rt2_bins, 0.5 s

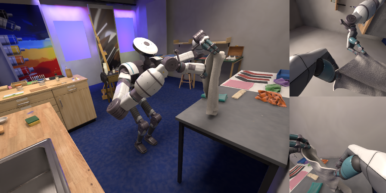R 757 -36 1153, -7 82 -57, 98 15 9, 0, tips 22 48 155, 29 65 156, 5 61 155. L 762 104 1273, 80 -8 -59, -21 89 -41, 0, tips 23 -52 154, 26 -69 156, 5 -61 155. Base. Camera 1176 -866 1407, -72 57 -41, 65 76 -8

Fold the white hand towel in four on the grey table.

0 115 106 149 107 115 109 255 128 128 128 128 128 128 128 128 128 114 122 129 109 150 174 255 128 128 128 128 128 128 128 128 128 128 128 128
